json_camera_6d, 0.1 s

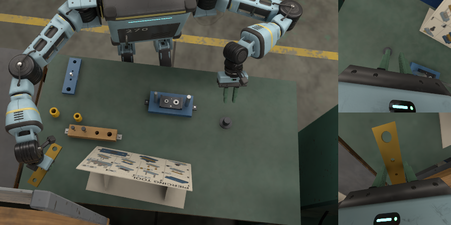R -501 207 1380, -6 35 94, 90 43 -10, 44. L 247 -53 1401, -1 82 57, -100 5 -8, 25. Base. Camera 2349, 5 -34 -94
{"right": {"position": [-0.501, 0.207, 1.380], "rotation": [0.442, -0.832, 0.335, 0.895, 0.434, -0.102], "gripper": 0.044}, "left": {"position": [0.247, -0.053, 1.401], "rotation": [0.091, 0.572, -0.815, -0.996, 0.048, -0.078], "gripper": 0.025}, "base": [0.000, 0.000, 0.000]}

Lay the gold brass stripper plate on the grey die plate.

{"right": {"position": [-0.501, 0.204, 1.370], "rotation": [0.442, -0.832, 0.335, 0.895, 0.434, -0.102], "gripper": 0.034}, "left": {"position": [0.247, -0.053, 1.402], "rotation": [0.092, 0.572, -0.815, -0.996, 0.048, -0.078], "gripper": 0.025}, "base": [0.000, 0.000, 0.000]}
